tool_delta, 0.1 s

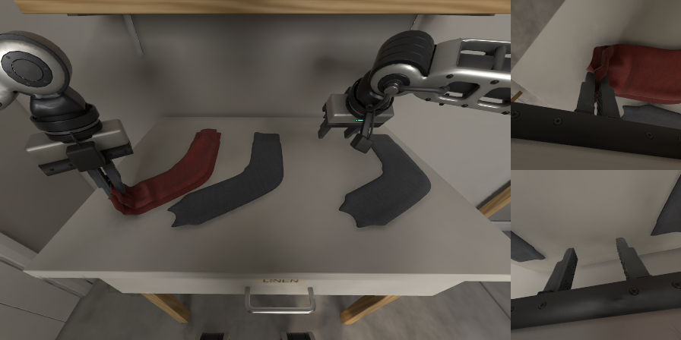R 196 227 397, 1 82 57, -100 0 1, 55. L -270 256 239, -4 100 -3, 82 4 57, 5. Base. Head 0 41. Camera 1106, 0 66 75, 100 0 0

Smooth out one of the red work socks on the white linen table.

R500500500 L500510491504500500499
